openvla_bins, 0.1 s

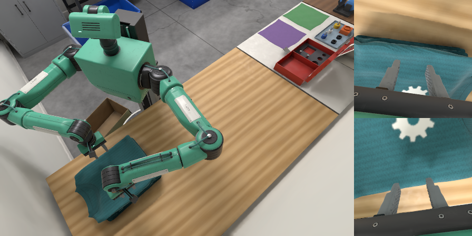R -373 171 1030, 13 57 81, -77 57 -28, 46. L -216 320 924, 6 51 86, -78 56 -28, 46. Base. Camera 1900, -7 -51 -86

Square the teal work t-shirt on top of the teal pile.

130 125 130 128 128 128 108 132 126 129 128 128 128 107 128 128 128
